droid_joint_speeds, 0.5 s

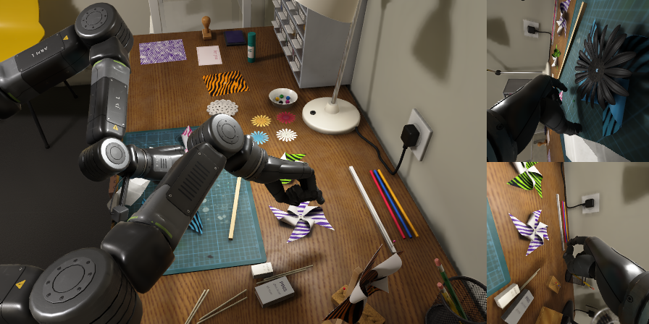R joints 128 26 -99 83 -123 74 -157, 729 -159 859, 28 -55 -79, 89 45 0, 0, tips 33 78 95, 29 110 121, 6 40 64, -10 38 59, -22 37 54. L joints 133 13 -111 118 61 -102 80, 525 84 770, 15 60 -78, -98 18 -5, 55, tips 15 1 124, 15 -95 126, 6 -43 75, -10 -40 66, -22 -40 60. Torso joints 78. Camera 520 -628 1454, 16 72 -68, 98 -22 0

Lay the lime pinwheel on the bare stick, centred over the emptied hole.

[-0.01, 0.00, 0.00, 0.00, 0.00, 0.00, 0.00, 1.00, 0.000, 0.000, 0.000, 0.000, 0.000, 0.000, 0.000, 0.000, 0.000, 0.000, 0.000, 0.000, 0.000, 0.000, 0.000, 0.04, 0.01, 0.02, 0.00, 0.04, 0.00, -0.03, 0.43, 0.000, 0.000, 0.000, 0.000, 0.000, 0.000, 0.000, 0.000, 0.000, 0.000, 0.000, 0.000, 0.000, 0.000, 0.000, 0.002]
